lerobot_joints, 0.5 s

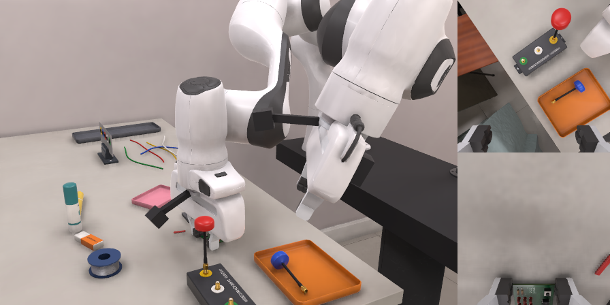R joints 31 58 12 71 -13 53 34, 644 113 14, 0 0 -100, 20 -98 0, 40. L joints 42 -1 -39 144 34 15 -61, 585 349 183, 38 -17 -91, -52 -85 -6, 80. Camera 886 810 425, -37 -87 -32, -92 39 -1
{"right_j1.pos": 30.5, "right_j2.pos": 58.2, "right_j3.pos": 12.2, "right_j4.pos": 70.5, "right_j5.pos": -13.0, "right_j6.pos": 52.6, "right_j7.pos": 33.8, "right_grip.pos": 50, "left_j1.pos": 41.5, "left_j2.pos": -0.5, "left_j3.pos": -38.5, "left_j4.pos": 144.4, "left_j5.pos": 34.0, "left_j6.pos": 15.2, "left_j7.pos": -60.8, "left_grip.pos": 100}

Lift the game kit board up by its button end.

{"right_j1.pos": 30.2, "right_j2.pos": 55.9, "right_j3.pos": 12.5, "right_j4.pos": 71.5, "right_j5.pos": -12.7, "right_j6.pos": 53.9, "right_j7.pos": 33.6, "right_grip.pos": 36, "left_j1.pos": 40.8, "left_j2.pos": -0.2, "left_j3.pos": -38.2, "left_j4.pos": 143.6, "left_j5.pos": 28.3, "left_j6.pos": 17.1, "left_j7.pos": -46.3, "left_grip.pos": 50}
